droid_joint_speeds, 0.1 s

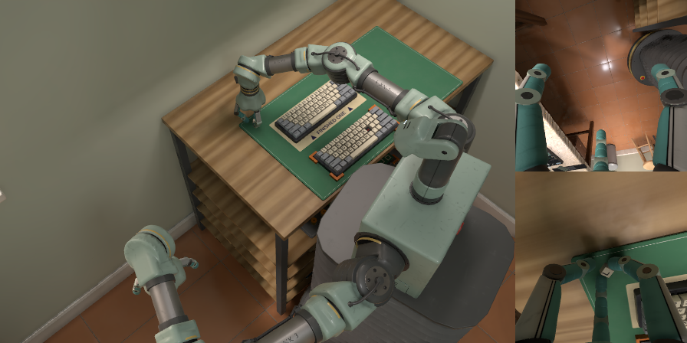R joints 88 20 -112 50 -101 85 -30, 646 -220 21, 0 0 -100, -84 -54 0, 21, tips 0 -17 147, 17 10 147, -17 10 146. L joints 120 74 -104 108 -123 127 -101, 402 433 245, 0 0 -100, 0 -100 0, 142, tips 0 82 147, 71 -41 147, -71 -41 147. Torso joints 341. Base. Camera -24 633 1386, 33 -43 -84, -82 -57 -4

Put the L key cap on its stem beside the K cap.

[0.00, -0.01, 0.00, -0.01, 0.00, 0.00, -0.01, 0.91, 0.000, 0.014, 0.000, -0.009, -0.010, 0.001, 0.011, -0.006, 0.000, 0.00, 0.00, 0.00, -0.01, 0.00, 0.00, 0.00, 0.00, 0.000, 0.000, 0.000, 0.000, 0.000, 0.000, 0.000, 0.000, 0.000, 0.000, 0.000, 0.000, 0.00]
